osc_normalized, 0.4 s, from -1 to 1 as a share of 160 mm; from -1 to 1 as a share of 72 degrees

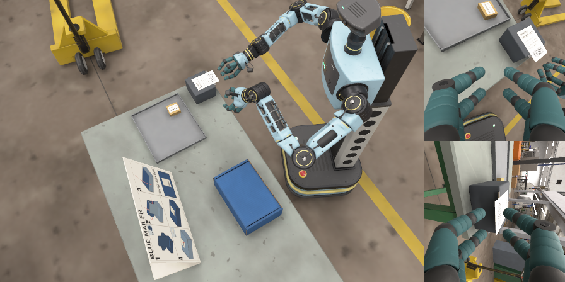R 568 -166 85, 86 39 -33, 30 12 94, 24, tips 18 -20 131, 19 20 131, -19 20 131, -19 -20 131. L 550 59 160, 51 -39 -77, -19 -92 34, 26, tips 18 21 131, 19 -21 131, -19 -21 131, -19 21 131. Base. Camera 586 1020 1530, 3 -49 -87, -100 5 -7

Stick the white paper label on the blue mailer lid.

[0.023, -0.026, -0.007, 0.001, -0.006, 0.006, 0.56, 0.000, 0.000, 0.000, 0.000, 0.000, 0.000, 0.000, 0.000, 0.000, 0.000, 0.000, 0.000, 0.000, 0.000, 0.000, 0.000, 0.000, 0.000, 0.54, 0.000, 0.000, 0.000, 0.000, 0.000, 0.000, 0.000, 0.000, 0.000, 0.000, 0.000, 0.000, 0.000, 0.000, 0.000]
